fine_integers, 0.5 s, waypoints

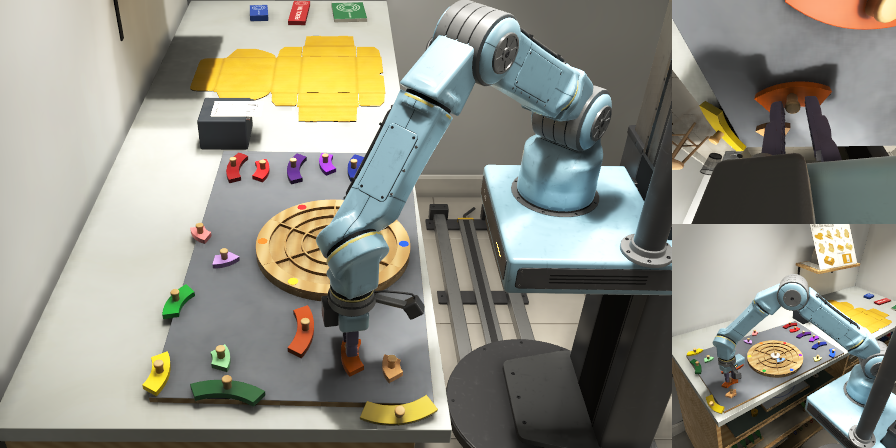R 456 413 45, 0 1 -100, 17 -98 -1, 21. Base. Camera 462 1224 859, 2 -81 -58, -100 -2 0
45560,41327,4485,-31228,-2743,44,2093,0,0,0

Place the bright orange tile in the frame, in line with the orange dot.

45589,41158,3968,-31222,-2746,21,0,1,-2,0
